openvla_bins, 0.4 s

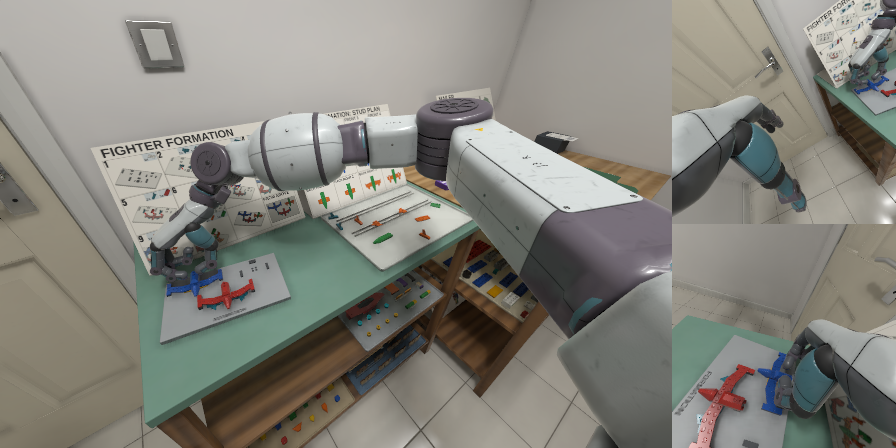R -316 114 560, 10 90 42, -93 23 -28, 4, tips 24 41 133, 27 76 135, 9 54 91. L -489 152 139, 0 81 58, 55 49 -68, 119, tips 22 14 152, 30 -130 154, 6 -130 154. Base. Head -34 36. Camera 448, 0 -81 -58

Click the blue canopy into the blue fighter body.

128 121 130 151 106 143 0 128 132 128 128 124 128 128 128 128 128 128 128 128 128 128 255 128 128 128 128 128 128 128 128 128 128 128 128 128 128
